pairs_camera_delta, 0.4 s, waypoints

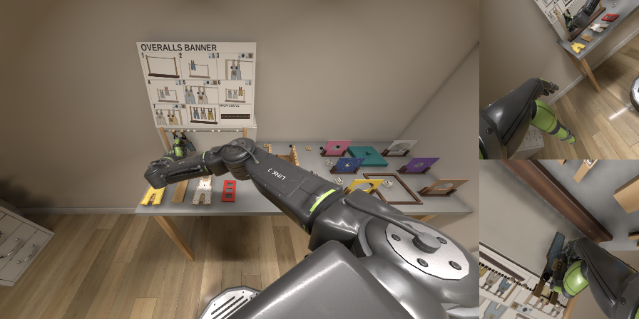R -250 -82 690, -2 -92 40, 0 40 92, 11, tips 18 29 107, 19 65 108, 7 45 62, -10 43 56, -22 42 51. L -569 269 186, 0 71 70, -11 70 -71, 96, tips 15 12 123, 21 -106 124, 4 -106 125, -13 -107 122, -28 -104 102. Base. Head -30 44. Camera 563, 0 -72 -69

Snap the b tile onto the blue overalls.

R: position x=+0 y=+1 z=+0 rotation rx=+0.0 ry=+0.0 rz=+0.0 grip=-11 thumb thumb_x=+1 thumb_y=+14 thumb_z=-6 index index_x=+2 index_y=-12 index_z=-6 middle middle_x=+0 middle_y=+0 middle_z=+0 ring ring_x=+0 ring_y=+0 ring_z=+0 little little_x=+0 little_y=+0 little_z=+0 | L: position x=+0 y=+0 z=+0 rotation rx=+0.1 ry=+0.0 rz=+0.0 | base forward=+0 left=+0 turn_left=+0.0
